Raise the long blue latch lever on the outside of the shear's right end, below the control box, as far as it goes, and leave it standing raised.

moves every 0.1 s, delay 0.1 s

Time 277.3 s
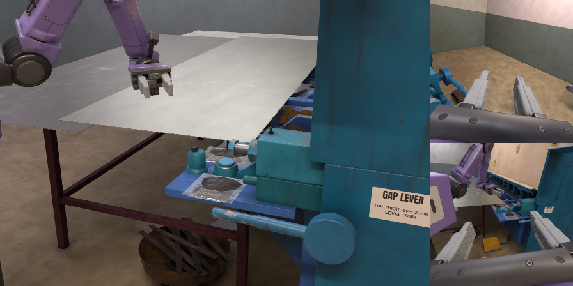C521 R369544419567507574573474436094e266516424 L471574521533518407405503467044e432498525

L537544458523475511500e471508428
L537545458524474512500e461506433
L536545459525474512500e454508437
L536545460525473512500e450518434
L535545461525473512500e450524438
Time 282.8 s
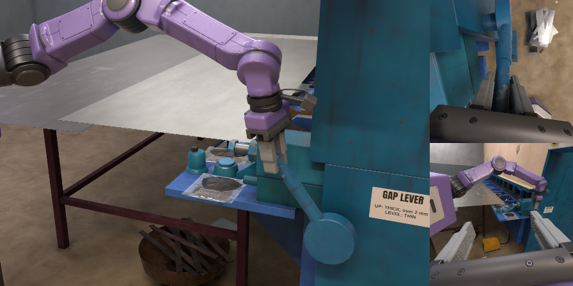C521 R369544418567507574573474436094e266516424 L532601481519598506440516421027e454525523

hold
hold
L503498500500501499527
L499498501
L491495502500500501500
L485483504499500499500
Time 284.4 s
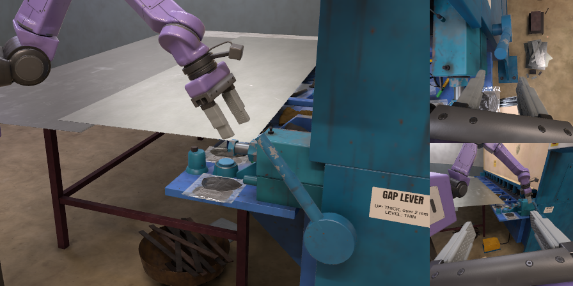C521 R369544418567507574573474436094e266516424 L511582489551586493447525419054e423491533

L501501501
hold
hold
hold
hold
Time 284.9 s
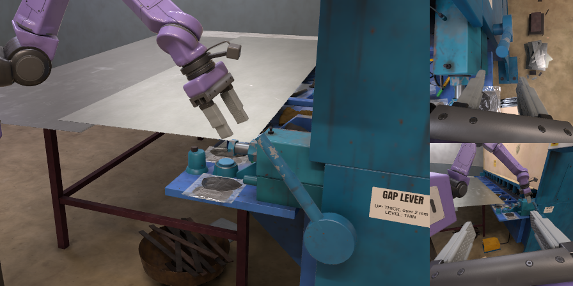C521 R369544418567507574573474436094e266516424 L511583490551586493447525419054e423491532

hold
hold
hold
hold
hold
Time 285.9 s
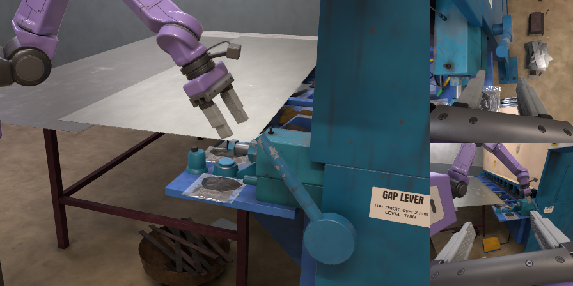C521 R369544418567507574573474436094e266516424 L511583490551586493447525419054e423491532

done
